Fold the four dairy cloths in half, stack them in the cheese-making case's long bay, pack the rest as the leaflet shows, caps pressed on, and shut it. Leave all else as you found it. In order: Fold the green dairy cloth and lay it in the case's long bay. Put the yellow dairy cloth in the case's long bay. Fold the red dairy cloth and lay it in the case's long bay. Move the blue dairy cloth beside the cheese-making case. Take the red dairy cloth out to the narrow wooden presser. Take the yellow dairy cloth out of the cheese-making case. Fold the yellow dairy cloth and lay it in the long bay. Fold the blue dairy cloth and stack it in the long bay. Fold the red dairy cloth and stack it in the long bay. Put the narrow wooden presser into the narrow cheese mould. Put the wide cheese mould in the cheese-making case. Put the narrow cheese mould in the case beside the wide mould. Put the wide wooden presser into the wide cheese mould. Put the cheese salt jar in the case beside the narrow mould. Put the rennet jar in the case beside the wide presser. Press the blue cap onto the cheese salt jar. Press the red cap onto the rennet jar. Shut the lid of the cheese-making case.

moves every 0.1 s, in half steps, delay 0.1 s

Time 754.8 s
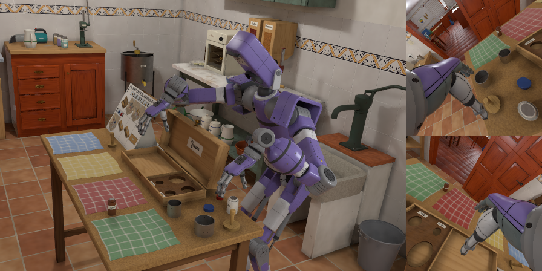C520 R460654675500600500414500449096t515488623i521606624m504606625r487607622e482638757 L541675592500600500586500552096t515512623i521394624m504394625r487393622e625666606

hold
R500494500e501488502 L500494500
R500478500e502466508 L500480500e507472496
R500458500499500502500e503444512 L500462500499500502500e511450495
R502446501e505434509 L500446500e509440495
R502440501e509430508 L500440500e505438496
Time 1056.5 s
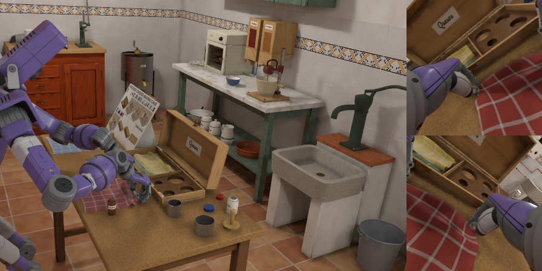C520 R452711628500600500590500544000t516544621i522552626m504548624r487553623e398666548 L429711671499600499412499452000t517457624i522445626m503455625r487453622e349677706

R495488497t499468502i500527499m501529500r501521499
R493488498t499476499i499516498
R493488496t499489499i499507498m501507498r501507498
R492490494t500498500i499504499r500506499
R493490496
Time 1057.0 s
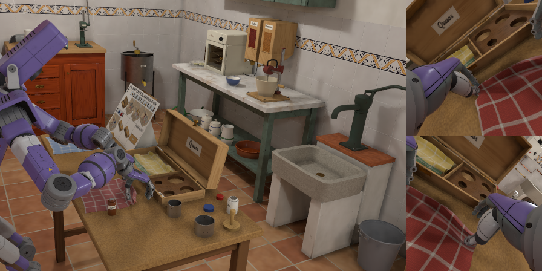C520 R450707627500600500590499543062t515506624i521583625m504583625r487582622e398665547 L429711671499600499412499452000t517457624i522445626m503455625r487453622e349677706

R493490498
R495492497
R495496497
R498498499
hold
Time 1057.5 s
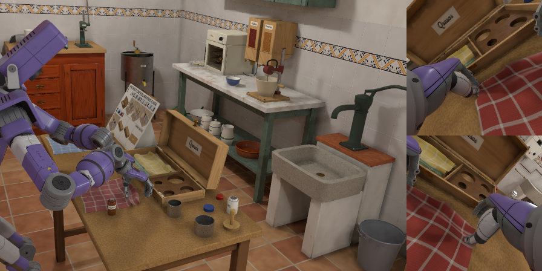C520 R449705626500600500590499544061t515509624i521584625m504584625r487585622e397663545 L429711671499600499412499452000t517457624i522445626m503455625r487453622e349677706

hold
R500500500
hold
Rt500506500i500495500m500495500r500495500
R502502499t500512500i500489500m500490500r500489500
R502504499499502502500t500513500i500488500m500488500r500488500
R502506501t500502500i500499500m500500501r500495500
R503506503500504500500t501511498i500494499m500498499r500495500
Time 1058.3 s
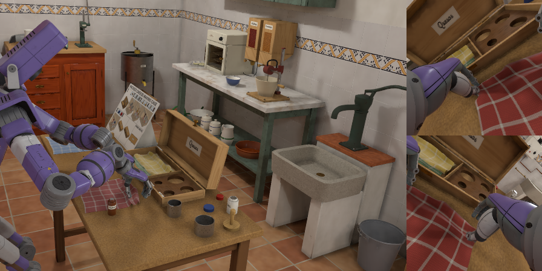C520 R449706626499600500590501543039t515520624i521574625m504574625r487574622e398664545 L429711671499600499412499452000t517457624i522445626m503455625r487453622e349677706

R503506503500504500500t500501500i500497500m500496500
R502508501t500503500m500495500
R504508501498504501500m500496501
R504506501t500511498i500495499m500499499
R502504501t499500500i500499500m500499500
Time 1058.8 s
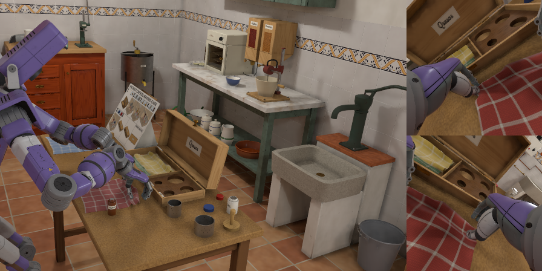C520 R450708626499600499592501540033t515523624i521571625m504571625r487571622e398665547 L429711671499600499412499452000t517457624i522445626m503455625r487453622e349677706

Rt500499500
R500502500i500502501
hold
hold
R500504500
R500510500501502502500
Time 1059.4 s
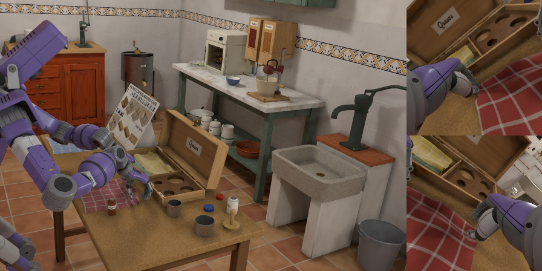C520 R450708626499600499592501540032t515524624i521570626m504571625r487571622e398666548 L429711671499600499412499452000t517457624i522445626m503455625r487453622e349677706

R500518500
R500522500500500500500
R500516500
R500510500
Ri500501500
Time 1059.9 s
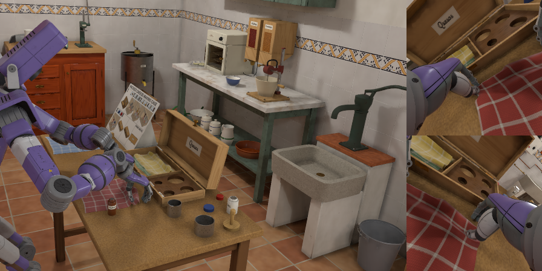C520 R450711627499600500592501539031t515523624i521569625m504570625r487571622e397667548 L429711671499600499412499452000t517457624i522445626m503455625r487453622e349677706

R499510498
Ri501502500
hold
Rt500502500i500499500m500498500r500497500
Rt500504500i500497500m500495500r500495500
Rr500495500
R498510499i500496500m500495500r500495500
Rt499500500i500496500m500495500r500495500
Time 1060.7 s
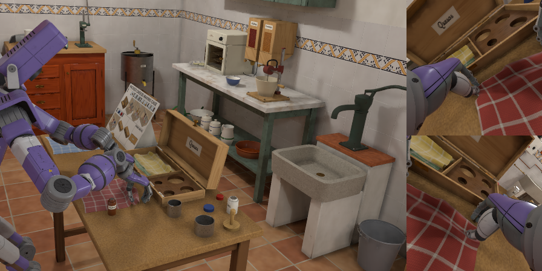C520 R450711627499600500592501539029t515523624i521567625m504567625r487566622e397667548 L429711671499600499412499452000t517457624i522445626m503455625r487453622e349677706

Rt500499500m500495500r500495500
Ri500495500m500495500r500495500
Ri500495500m500495500r500495500
Ri500495500m500495500r500495500
Ri500494500m500495500r500495500
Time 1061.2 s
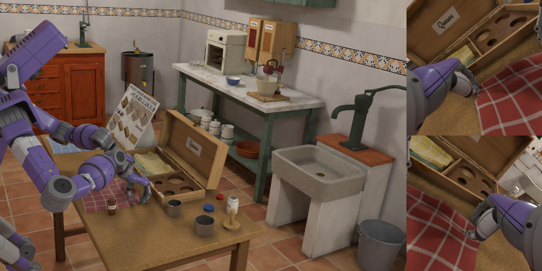C520 R450711627500600500592500539025t515522624i521566626m504560625r487558622e397667548 L429711671499600499412499452000t517457624i522445626m503455625r487453622e349677706

Rt500501500i500493499m500495500r500495500
Ri500492499m500495500r500495500
Ri500491499m500495500r500494500
Ri500491499m500495500r500494500
Ri500490499m500495500
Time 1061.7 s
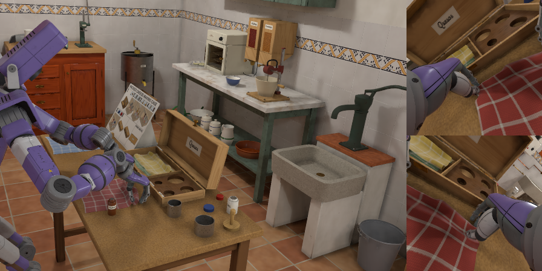C520 R451711627500600500592500539020t515523624i521563627m504552626r487550622e397667548 L429711671499600499412499452000t517457624i522445626m503455625r487453622e349677706

Ri500488498m500495500
Ri500487498
Ri499486497
Ri499486496
Rt500508499i499488496m500499499
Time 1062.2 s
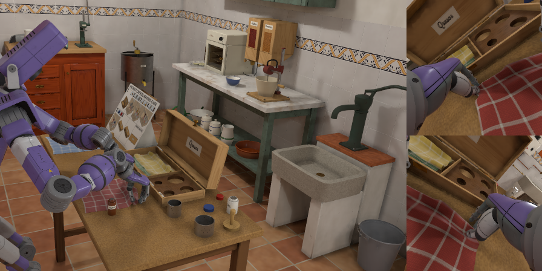C520 R451711627500600500592500539014t515523624i522559628m504546626r487547622e397667548 L429711671499600499412499452000t517457624i522445626m503455625r487453622e349677706

Rt501519496i499485494m500496497
Rt503530491i498482493m501493496
Rt504533487i498484492m501492495
Ri498487494
Rt504530488i498486493
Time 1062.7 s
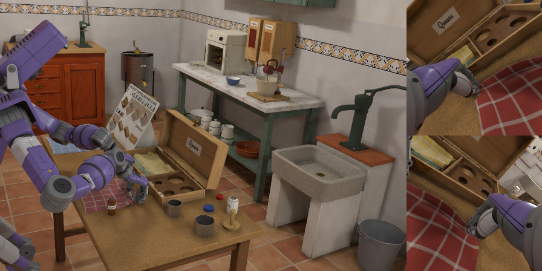C520 R450711627499600499592501539000t515532623i521544623m505544624r487547622e397667548 L429711671499600499412499452000t517457624i522445626m503455625r487453622e349677706

hold
Rt504530488i498485492
hold
Rt504530487
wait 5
R502504499 L502498499500504500500
R502500499 L502494499500506500500
R502492501 L502486499501510498500
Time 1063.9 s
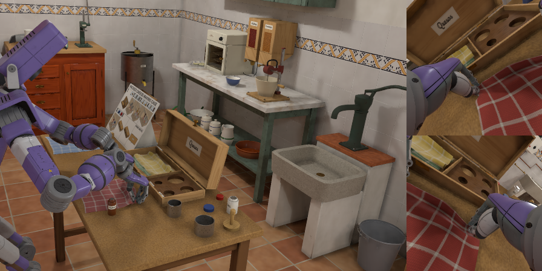C520 R450711627498600499592502539000t514533623i521545624m505545624r487547622e397667548 L429710671499600499411499454000t517457624i522445626m503455625r487453622e349677706

R502482501501500498500 L502478499501514498500
R501474502i498484492 L500474500501516498500
R501472502501500498500 L498472499499516498500
R501468504501496498500t504530487 L498470501501514498500
R501464502503494495500t504531487 L498464501503514497500
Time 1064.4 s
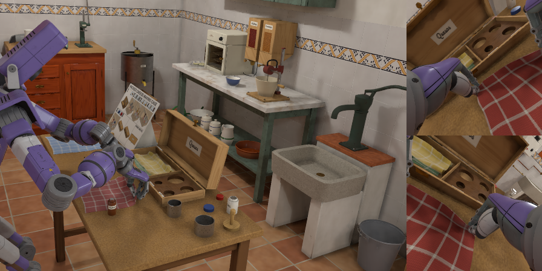C520 R450706627500600500592500539000t514533623i521544624m505545624r487547622e398666548 L429704671501600500406501465000t517457624i522445626m503455624r487453622e349675709

R501460502503494495500 L498460499503512495500
R499458502503492495500 L495458497503512495500
R499462502503492495500 L496462499503512497500
R501468502503494495500 L496468501503510497500
R502476501501496498500 L496476501501508498500e502486512
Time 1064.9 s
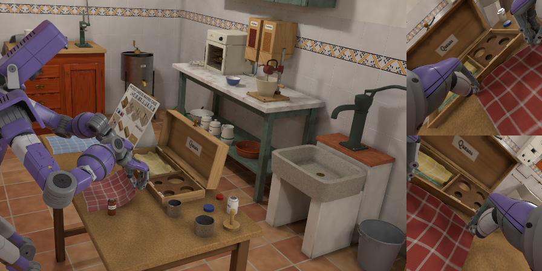C520 R450695628505600503589494545000t514533624i521545624m505545624r487547622e399662546 L429694671505600503403506476000t517457624i522444627m503455624r487453622e350672713

R500484500 L498484501501504498500e501488510
R500492500
L499500498
hold
hold
L500500500
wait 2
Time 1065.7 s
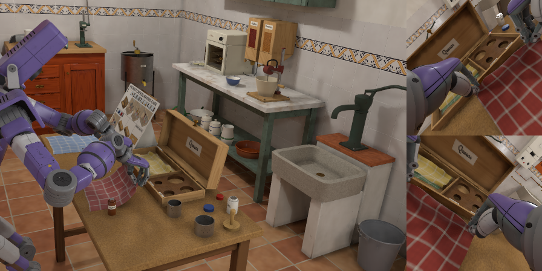C520 R450692628506600503588494546000t514534624i521545624m505545624r487547622e400660545 L428691671507600503403507479000t517456624i522444627m503455624r487453622e350670715

hold
hold
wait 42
R501484502503498497500 L500484500501504498500
R501464504504496493500 L499466502505506494500
R502444506503494491500 L497446505506508492500
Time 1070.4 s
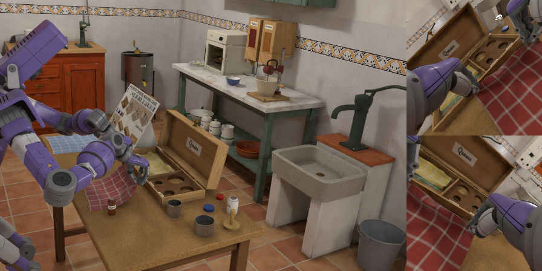C520 R451690628507600505588492547000t514534624i521545624m505545624r487547622e400660545 L428689671508600504402509480000t517456624i522444627m503455624r487453622e350669715

R502430508505492488500 L495430506508508491500
R503420510507492488500 L496420507509510489500
R503414510507492488500e515472500 L498414507509512489500
R502416512507490488500e515472502 L496418507509512489500
R502416514506490486500 L497418509509510489500
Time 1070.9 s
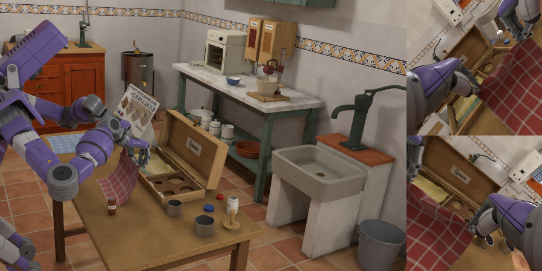C520 R452670631517598510583480553000t514534624i521545624m505545624r487547622e402654545 L428669673518598510402519490000t517456624i522444627m503455624r487453622e353662718

R502420520505494488500 L496420516508506491500e510454520
R503422530503496491500 L497420526506504492500
R504426541503496495500 L499426538504502493500
R502432548503496495500 L499434546503500495500
R503444560 L501446558
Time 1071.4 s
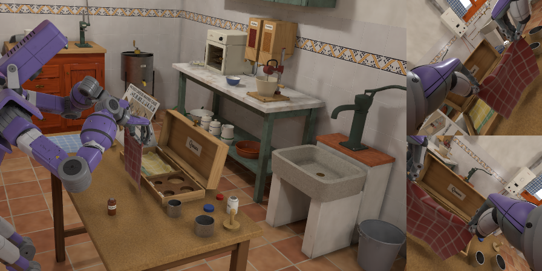C520 R453649638525596515578471556000t514534624i521545624m505545624r487547622e410651553 L427649680526595515404527496000t517456624i522444627m503455624r487453622e355651723

R506462569 L503462568500498500500
R508482577499500502500 L506482577499498502500
R509492585 L509490585497498503500
R507498586497500503500 L509498585497500503500
R509500585497500503500 L509498587499500502500
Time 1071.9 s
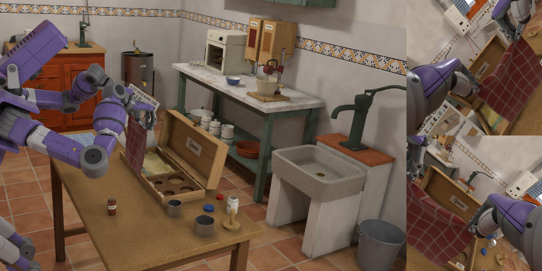C520 R454642658524596515577472557000t514534624i521545624m505545624r487547622e419649575 L429641699525596514404526494000t517456624i522444627m503455624r487453622e349646731

R509500587499500502500 L509500587499500502500
R511500585499500502500 L512500584497500503500
R520502580 L520502580
R530504574501500502500 L531504576499500502500
R546508564 L546510564
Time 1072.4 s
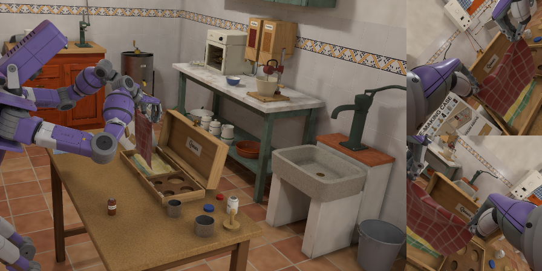C520 R458643680521597512578476557000t514534624i521545624m505545624r487547622e422646598 L433642721522597512403523494000t517456624i522444627m503455624r487453622e343645737

R560512555e499478544 L558510556
R569514550501500498500 L567512551503500497500
R570512546503500495500 L570512546
R566510539505500494500 L566510539503500495500
R557508531 L555508530503498495500
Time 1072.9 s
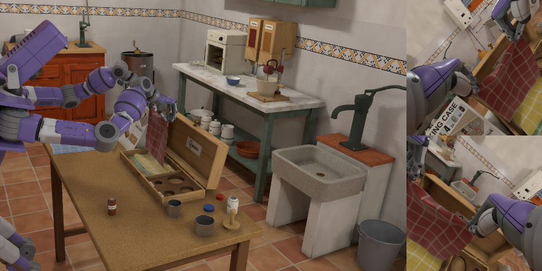C520 R474646695521597512578476557000t514534624i521545624m505545624r487547622e421640611 L449645736522597512403523495000t517456624i522444627m503455624r487453622e349641733

R542504523503500495500 L540506522
R527504515 L527502515503500497500
R514502506 L514502506
hold
R501500498502500499500 L502500499501500498500
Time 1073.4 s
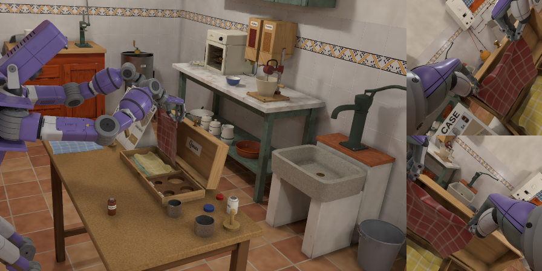C520 R482647700523596513578473557000t514534624i521545624m505545624r487547622e419637618 L457646740524596514403525495000t517456624i522444627m503455624r487453622e355637728

R501502498
hold
hold
hold
hold
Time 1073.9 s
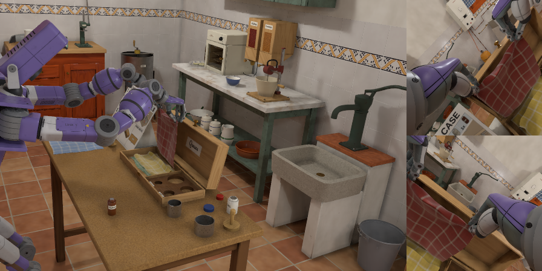C520 R482647699524596514578473557000t514534624i521545624m505545624r487547622e419637618 L457646740525596514403526495000t517456624i522444627m503455624r487453622e355637728

hold
hold
hold
hold
hold
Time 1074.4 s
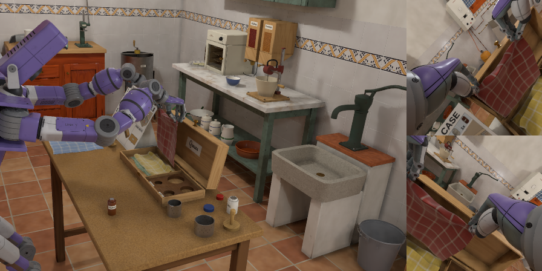C520 R482647699524596514578473557000t514534624i521545624m505545624r487547622e419637618 L457646740525596514403526495000t517456624i522444627m503455624r487453622e355637728

hold
hold
hold
hold
hold
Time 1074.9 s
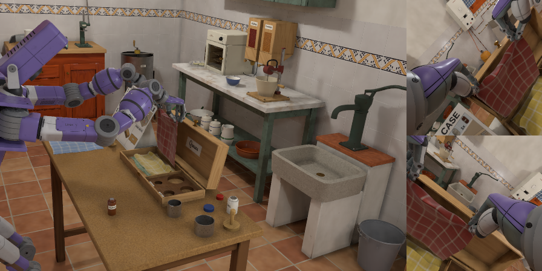C520 R482647699524596514578473557000t514534624i521545624m505545624r487547622e419637618 L457646740525596514403526495000t517456624i522444627m503455624r487453622e355637728

hold
hold
hold
hold
hold
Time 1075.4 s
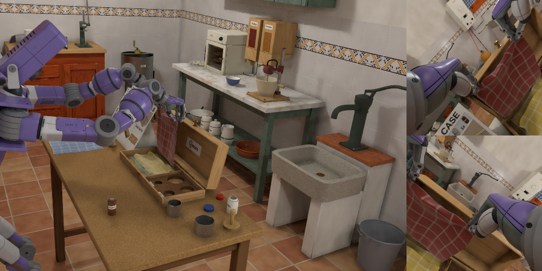C520 R482647699524596514578473557000t514534624i521545624m505545624r487547622e419637618 L457646740525596514403526495000t517456624i522444627m503455624r487453622e355637728

hold
hold
hold
hold
hold
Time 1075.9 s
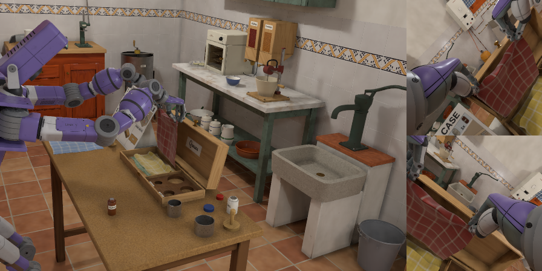C520 R482647699524596514578473557000t514534624i521545624m505545624r487547622e419637618 L457646740525596514403526495000t517456624i522444627m503455624r487453622e355637728

hold
hold
hold
hold
hold
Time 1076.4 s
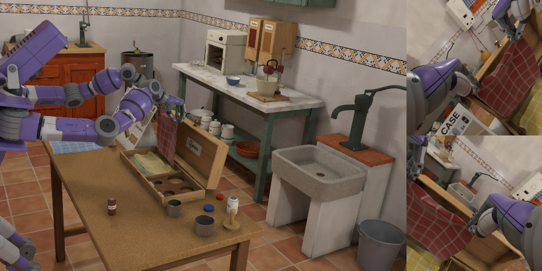C520 R482647699524596514578473557000t514534624i521545624m505545624r487547622e419637618 L457646740525596514403526495000t517456624i522444627m503455624r487453622e355637728

hold
hold
hold
hold
hold
hold
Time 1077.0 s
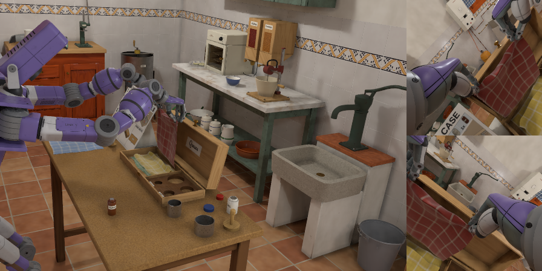C520 R482647699524596514578473557000t514534624i521545624m505545624r487547622e419637618 L457646740525596514403526495000t517456624i522444627m503455624r487453622e355637728

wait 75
R498500499 L498500499
R495500497 L495502497499500502500
R491502497499502502500 L490504495499500504500
R488502495 L488506493499502504500
R488502493499500504500 L488508493497502505500
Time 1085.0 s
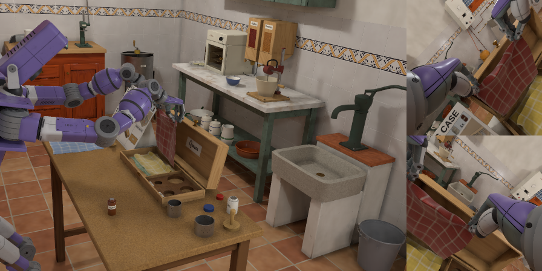C520 R481647699523596514578474556000t514534624i521545624m505545624r487547622e419638617 L456646739523596514403524495000t517456624i522444627m503456624r487453622e354638729

R487502491499500504500 L488506493e492500509
L491504492499500502500
R495500497 L494502495499500502500
R498502499498500501500 L498504499
hold
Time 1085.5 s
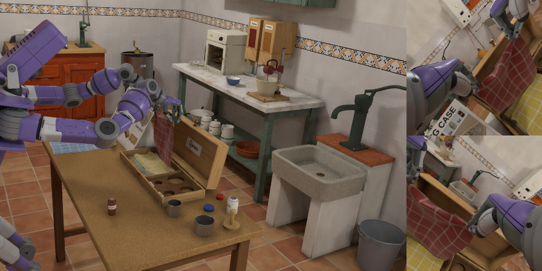C520 R479647697521597513579475557000t514534624i521545624m505545624r487547622e420638616 L453648738520597512402521495000t517456624i522444627m503456624r487453622e353638730

R500500500
hold
hold
hold
hold
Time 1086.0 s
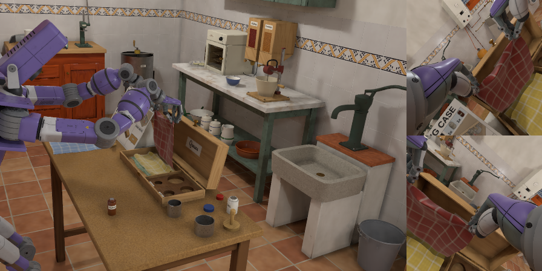C520 R479647697521597512579476557000t514534624i521545624m505545624r487547622e420638616 L453648738520597512402521495000t517456624i522444627m503456624r487453622e353638730

R498508499 L498508499
R495520497 L495518497
R492530494 L490528495
R485530490499500502500 L485532490499500502500
R472526483497500505500 L474528483497500505500
